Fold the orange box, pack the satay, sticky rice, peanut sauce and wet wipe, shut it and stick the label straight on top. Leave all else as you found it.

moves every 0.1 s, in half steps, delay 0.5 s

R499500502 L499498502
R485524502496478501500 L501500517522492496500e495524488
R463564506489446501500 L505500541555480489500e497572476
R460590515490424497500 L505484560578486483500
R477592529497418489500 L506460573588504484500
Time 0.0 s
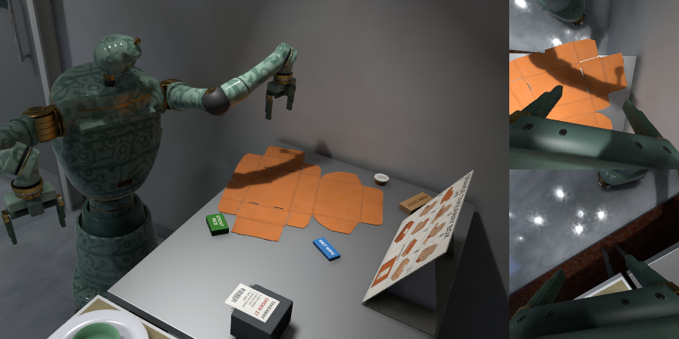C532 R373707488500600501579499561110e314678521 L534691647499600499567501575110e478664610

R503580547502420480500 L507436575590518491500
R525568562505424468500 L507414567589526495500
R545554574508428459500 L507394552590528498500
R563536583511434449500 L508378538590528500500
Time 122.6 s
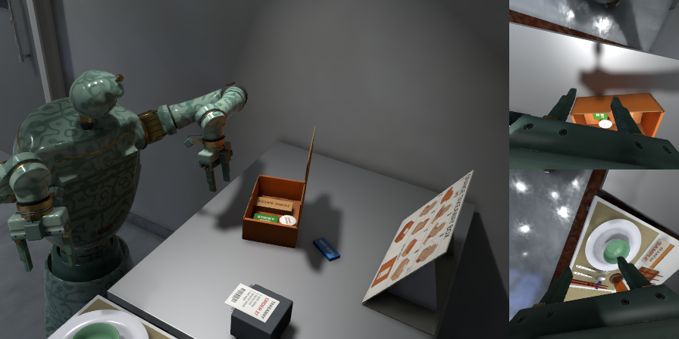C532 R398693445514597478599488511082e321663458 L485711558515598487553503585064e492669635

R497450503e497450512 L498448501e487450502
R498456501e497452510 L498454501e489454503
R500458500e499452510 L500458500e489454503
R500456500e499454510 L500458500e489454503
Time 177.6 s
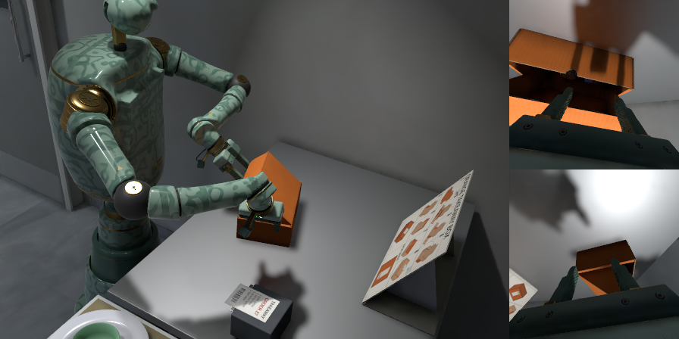C532 R522708510517588544404504529060e442660469 L509713576572568486519500598076e495667650

R500498500 L506482500502500509500
hold
L500498500500500500500
hold
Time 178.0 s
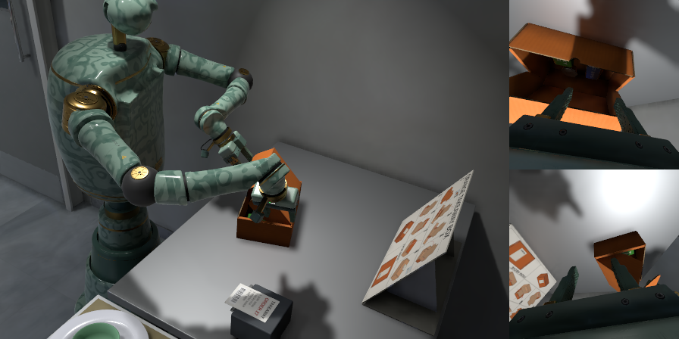C532 R530694503521589540406507534060e446653471 L512706575563576487519501598076e497661652

L501498498
L507486496502500507500
L516472494504500516500
L522466496503500520500
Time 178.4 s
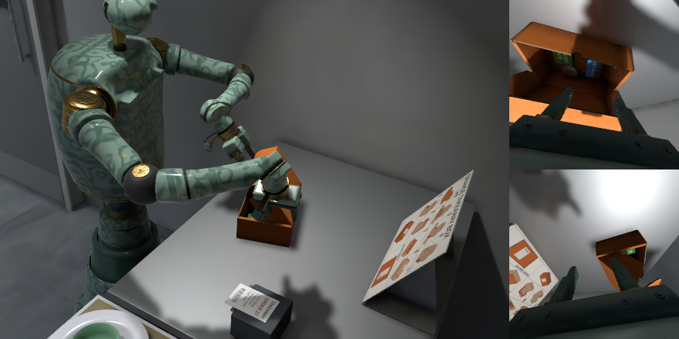C532 R530694503522589540406507534060e446653471 L513704575561578488519501598076e498659652

L524466497503500520500
L525466495503500518500
L525468495503500518500
L526472495503500518500
L525474495504500516500
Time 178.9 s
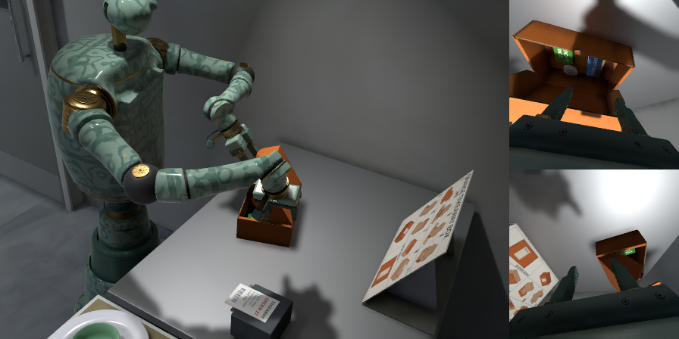C532 R530694503522589540406507534060e446653471 L515700574555583489519500598076e498655651

L515484498502500509500
L504494499501500504500
hold
hold
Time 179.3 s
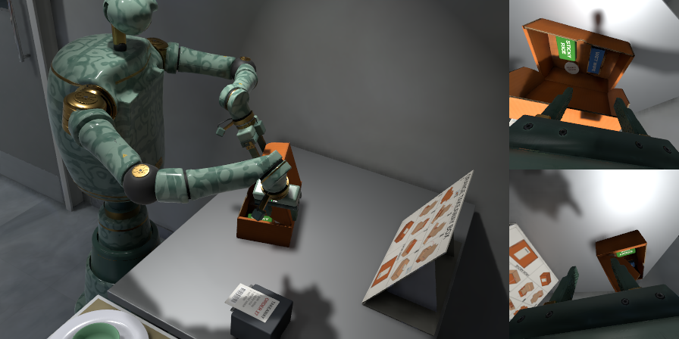C532 R530695503522589540406507534060e446653471 L521693573542590491520501598076e499650650

R484508520502526494500
R467516540504550487500
R457518548505558483500
R456516550507558483500
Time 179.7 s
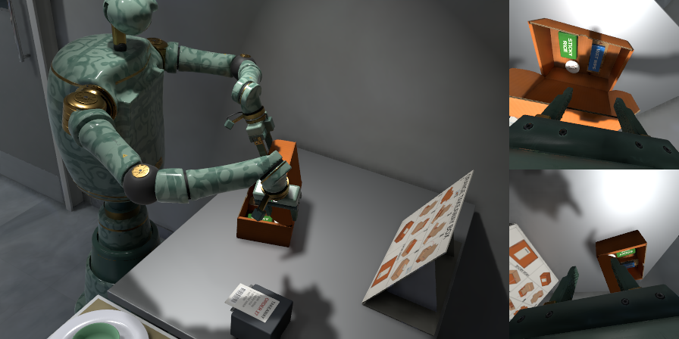C532 R530695503522589540406507534060e446653471 L523691573537592492520501598076e499649649

R458518550507558483500
R462516549507554483500
R487504538507534490500
R514494523504512499500
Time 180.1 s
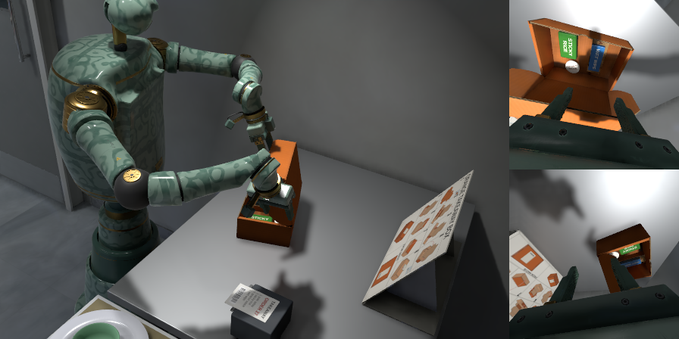C532 R524697509539586532421513560060e436655464 L523691572537592492520501598076e499649649

R530492517501502504500
R531492515501500504460
R518494510501500502460
R503496503500500500460
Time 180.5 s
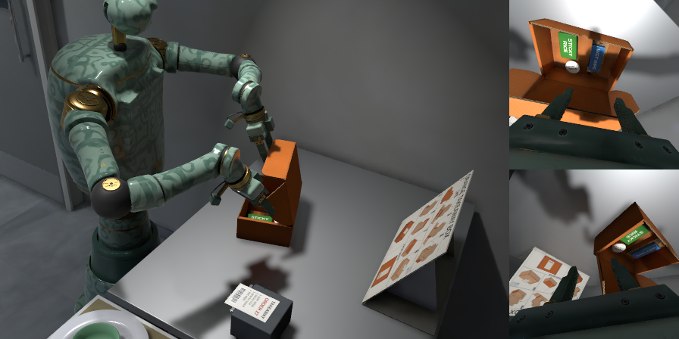C532 R518700519557580519449516584060e431658462 L523691573537592492520501598076e499649649

R498498499500500500472
hold
hold
hold
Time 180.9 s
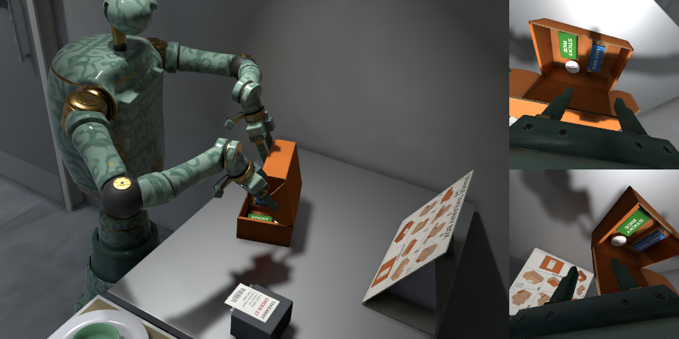C532 R523699522555581519449514585028e437658465 L523691573537592492520501598076e499649649

hold
R499500502500500500500
R499500502500500500506 L499504502
R506496500502500509500 L494532500501498504500
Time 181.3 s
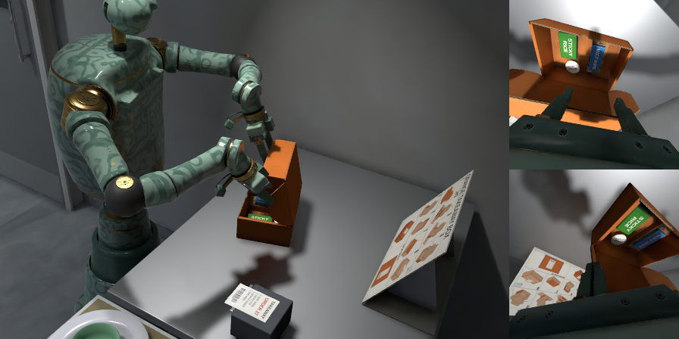C532 R523699522555581519449514585002e437658465 L523691573537592492520501598076e499649649

R513492498504500516500 L485560500502498509500
R518490497505500518500 L484574499502498509500
R516490496503500518500 L484574499502498509500
R509494498503500511500 L484572497502500509500
R504496501 L490570497500500508500
L497568497
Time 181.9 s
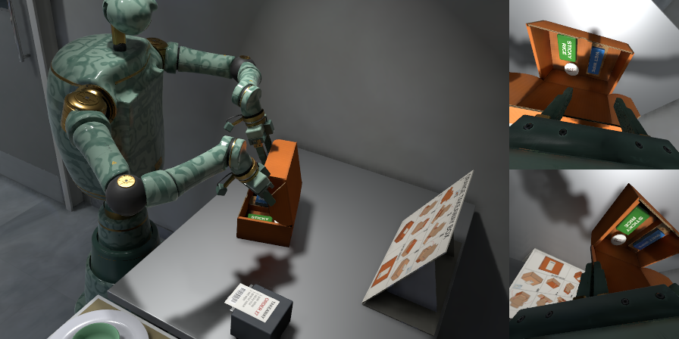C532 R524698522550584520449510585003e440656467 L522698572535594493519500598076e499652648

L505566497499500504500
L511564497
L516562496500500500500
L516560496
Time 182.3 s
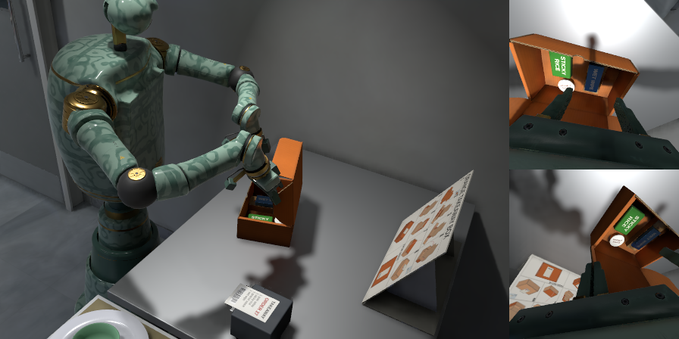C532 R527697521542588521448504585003e443654469 L519715572528596494518501598076e497661647

L515558498
R498498499502500499500 L513550498
L509538498
L504520499
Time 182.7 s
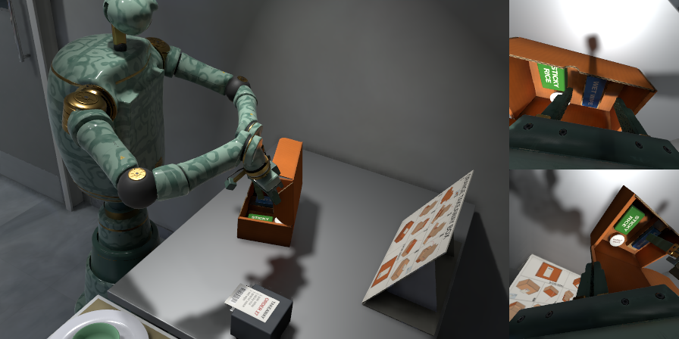C532 R527697521542588521448505585002e444654469 L522730571526596494518501598076e494670645

hold
hold
L498498501500500500496
hold
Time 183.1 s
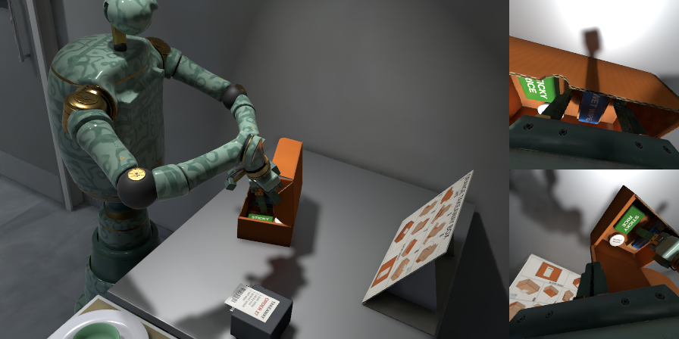C532 R527697521543588522448504585003e443655469 L524740571527596494518501598076e492675643

L498498499500500500496
hold
L500500500500500500496
hold
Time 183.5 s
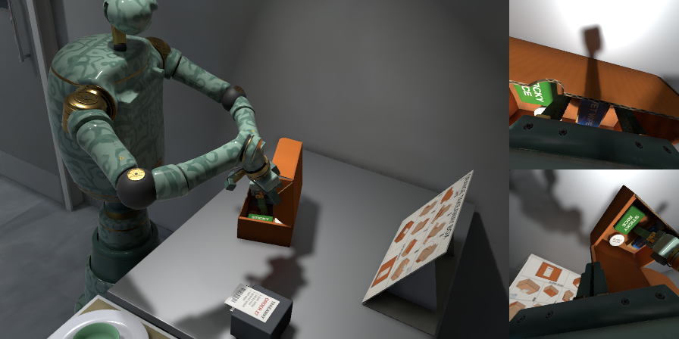C532 R527697521543588522448504585003e443655469 L525740571527596494518501598072e492676643

L498498499500500500496
L498498499
L500498500500500500496
hold
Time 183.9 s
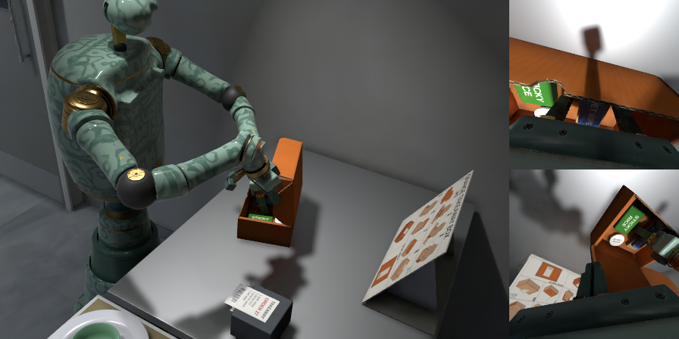C532 R527697521543588522448504585003e443655469 L525740571527596494518501598064e492676643

L498500501500500500496
L498500501
L498500501500500500496
hold
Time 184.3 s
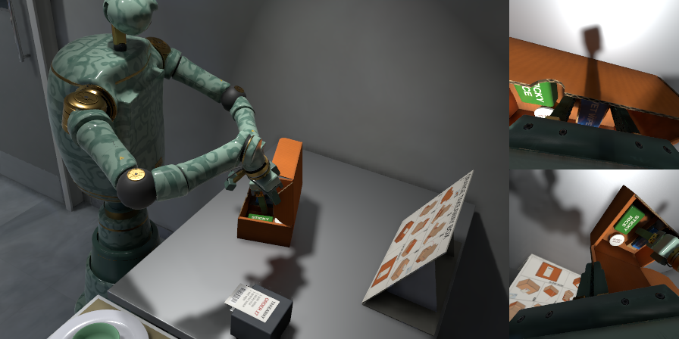C532 R527697521543588522448504585003e443655469 L525740571527596494518501598056e492676643

L500498500500500500496
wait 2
L507498498
L513498498
L518496497
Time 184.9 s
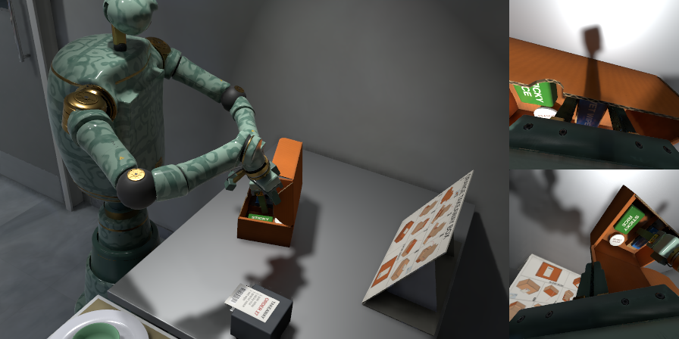C532 R527697521543588522448504585003e443655469 L525740571527596494518501598051e492676643

L518496497501500498515
hold
hold
hold
hold
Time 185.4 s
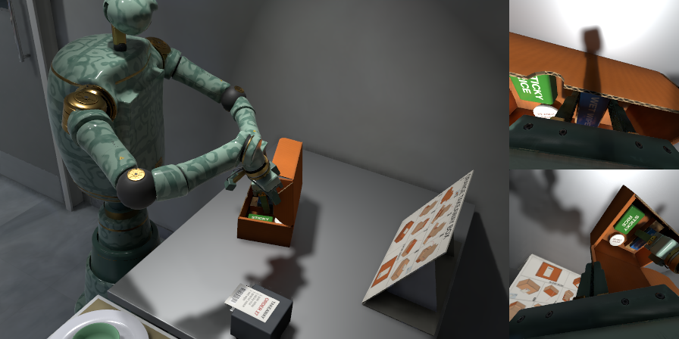C532 R527697521543588522448504585003e443655469 L527740570526596494518501598051e492675641

hold
L493478502
L489456503
L484444504
L482444503
L480440504
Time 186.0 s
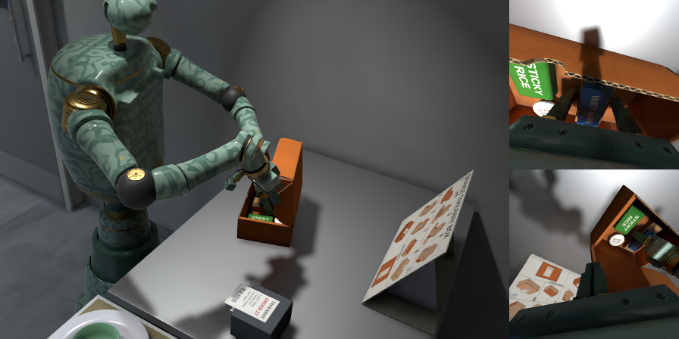C532 R527697521543588522448504585003e443655469 L528739570527596494518501598066e492675641

L477438508
L478440510500504500500
L485444516499508498500
L495454530497516495500
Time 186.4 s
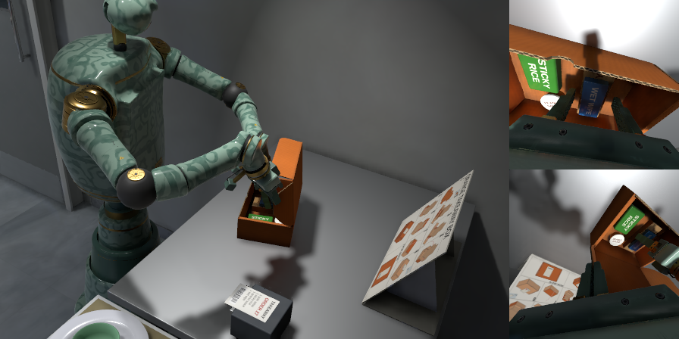C532 R527697521543588522448504585003e443655469 L525729570527596494518501598066e494671644

L506462543498522493494
L517470555497530491500
L523472563495538488500
L524474566495540488500
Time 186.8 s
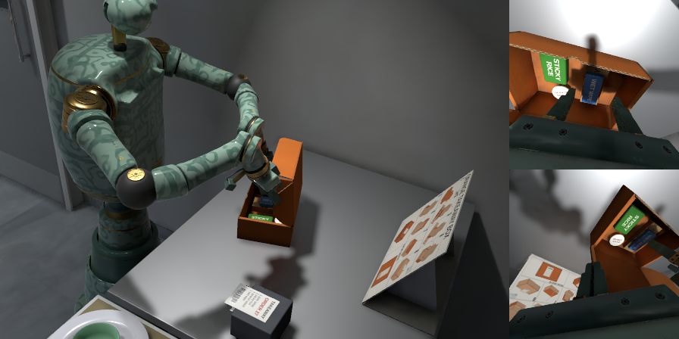C532 R527697521543588522448504585003e443655469 L521716573528596493521501598066e496664648

L524474566495540488500
L524474566496540486500
L525474564496538486500
L529474550495536488500
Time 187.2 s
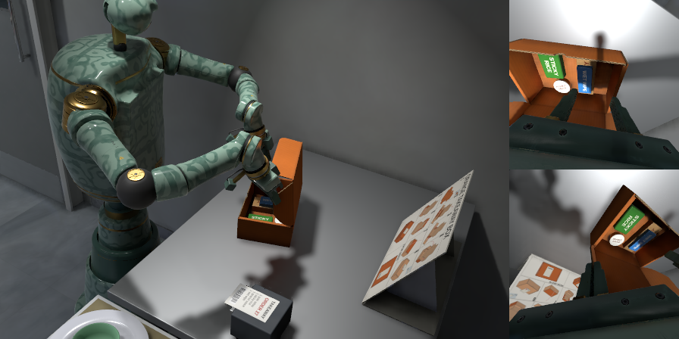C532 R527697521543588522448504585003e443655469 L524710582532594485538502592060e495663664

L532474532497532491500
L535476508498526491500
L534480489498520493500
L520488487
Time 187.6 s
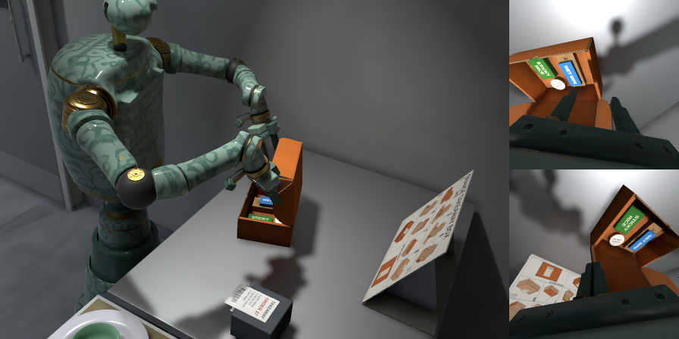C532 R527697521543588522448504585003e443655469 L530703598535589470566499575060e489663683

hold
L500498500501500498500
hold
L501500498
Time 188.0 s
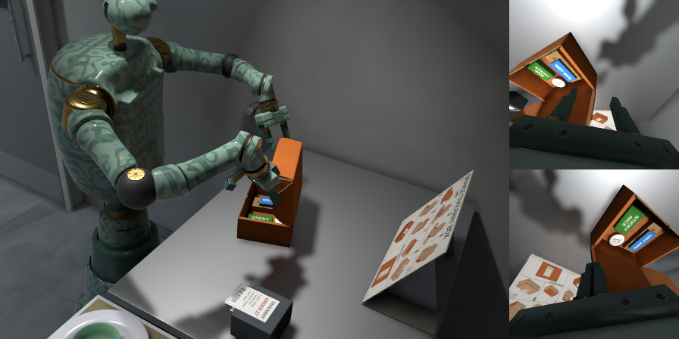C532 R527697521543588522448504585002e443655469 L537698601533586461580496560060e487662686

L506500487
L515498477
L518496474499498498500
L518496476
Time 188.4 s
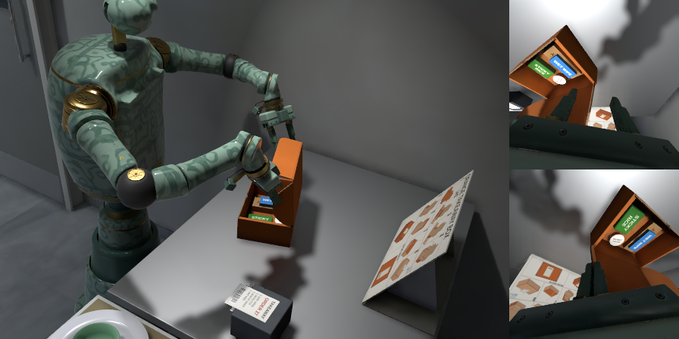C532 R527697521543588522448504585002e443655469 L538698600534586461581495559060e488662686

L510496486
L504498495
hold
L498498499500500500460
